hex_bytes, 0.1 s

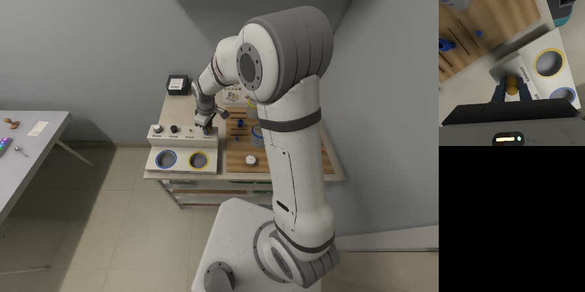R -51 590 463, 0 100 -1, -45 -1 -89, 24. Base. Head 20 57. Camera 717, 0 84 54, 100 0 0

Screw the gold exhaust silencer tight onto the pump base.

800800800800801944FED800800800800800
